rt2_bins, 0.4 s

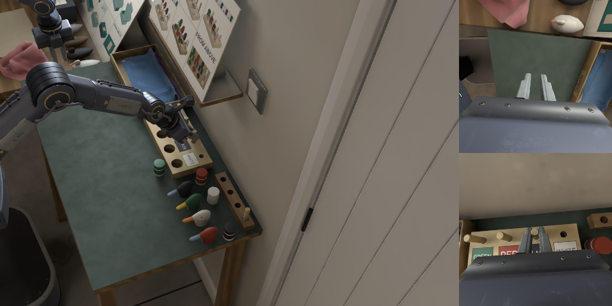R 717 -237 63, 64 -6 -76, -10 -99 0, 12. L 458 180 131, 9 -1 -100, 99 -9 9, 18. Base. Camera 93 -1202 1362, 40 50 -76, 85 -52 11

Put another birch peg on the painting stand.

0 128 128 126 128 128 128 255 128 128 128 128 128 128 213 128 128 128
